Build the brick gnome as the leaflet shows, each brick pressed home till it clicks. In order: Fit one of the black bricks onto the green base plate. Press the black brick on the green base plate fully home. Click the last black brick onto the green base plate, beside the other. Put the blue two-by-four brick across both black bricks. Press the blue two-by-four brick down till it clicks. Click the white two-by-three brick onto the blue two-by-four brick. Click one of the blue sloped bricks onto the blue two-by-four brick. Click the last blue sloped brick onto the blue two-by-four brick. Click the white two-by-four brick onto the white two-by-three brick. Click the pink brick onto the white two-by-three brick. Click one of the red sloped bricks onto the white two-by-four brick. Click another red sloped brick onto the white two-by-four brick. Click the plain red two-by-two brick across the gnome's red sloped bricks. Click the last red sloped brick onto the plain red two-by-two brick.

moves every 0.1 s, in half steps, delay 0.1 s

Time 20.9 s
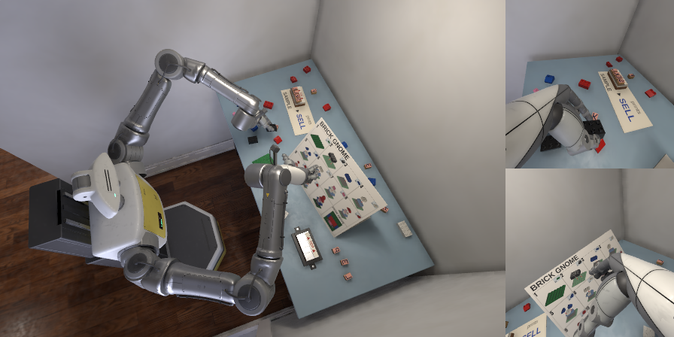C565 R532723358521566572589518457104t509490633i525612635m507613635r489613631e488707249 L507768421564576495524473407016t515472634i516429636m507451567r489454560e421679433

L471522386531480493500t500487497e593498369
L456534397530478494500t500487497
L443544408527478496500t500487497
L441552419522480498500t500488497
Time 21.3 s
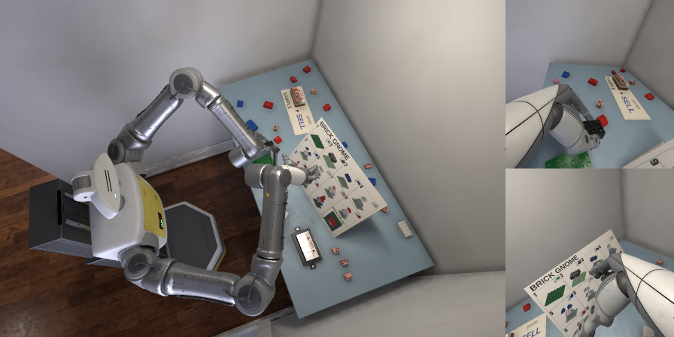C565 R532723358521566572589518457104t509490633i525612635m507613635r489613631e488707250 L501773400567571521537492408016t515472634i516429636m507451567r489454560e438680408

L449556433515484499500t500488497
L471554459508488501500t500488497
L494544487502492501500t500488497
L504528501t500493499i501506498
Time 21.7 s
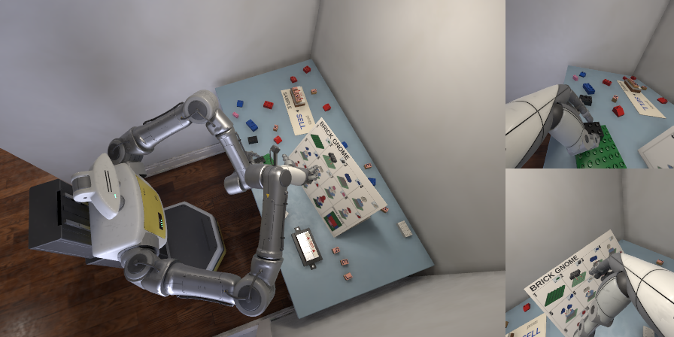C565 R532723357521566572589518457104t509490633i525612635m507613635r489613631e488707250 L493783389565568535547501411002t516463632i518439633m507451567r489454560e446689395

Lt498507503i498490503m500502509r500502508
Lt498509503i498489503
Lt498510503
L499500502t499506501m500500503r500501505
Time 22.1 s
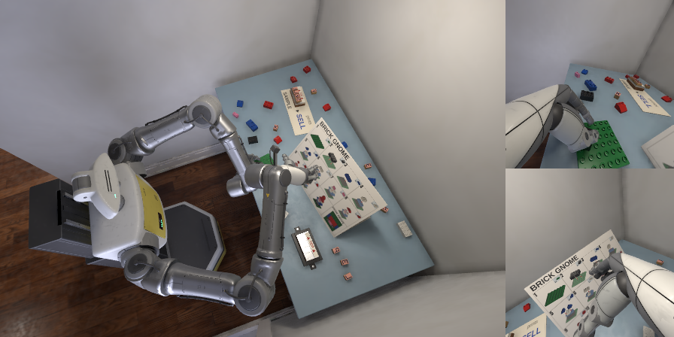C565 R532722358521566572589518457104t509490633i525612635m507613635r489613631e488707249 L493786389564568535547500412009t516468634i516431636m507454575r489456567e447691395

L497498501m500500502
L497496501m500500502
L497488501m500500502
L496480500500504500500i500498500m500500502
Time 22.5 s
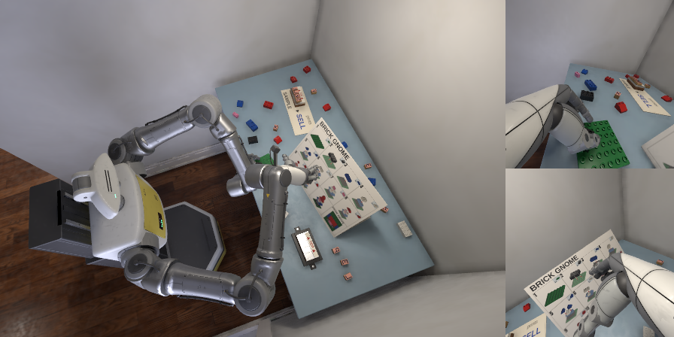C565 R532723358521566572589518457104t509490633i525612635m507613635r489613631e488707249 L493785389564568535547500412014t515472635i516430636m507454578r489457571e447690396

L489478500500512500500t500502500i500495500
L483480500500524500500t499506500i500492500m499499501
L472484500501532498500t499509499i500490500
L465488502501536498500t499508499i500491500
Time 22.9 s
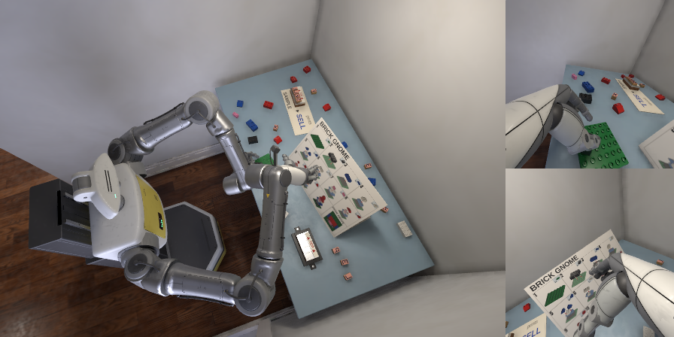C565 R532723358521566572589518457104t509490633i525612635m507613635r489613631e488707249 L492782389568568527537500407022t514476635i516423636m507453580r489457571e443684398

L461494500500536500500
L462496498499536502500
L464496499500534500500
L466496500500532500500
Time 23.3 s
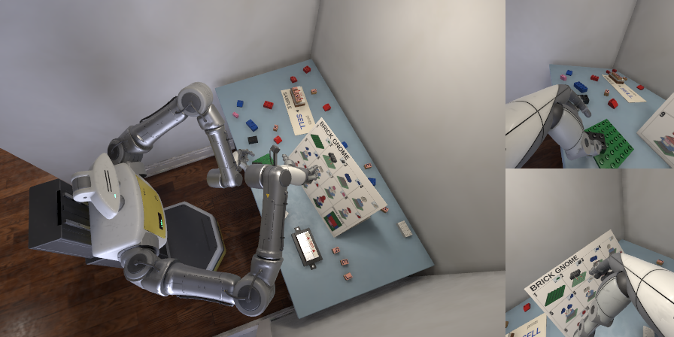C565 R532723358521566572589518457104t509490633i525612635m507613635r489613631e488707249 L484780388573568509512500401031t513482634i516416636m506453580r489457571e439679402

L470498499500526500500
L477500498500520500500
hold
hold
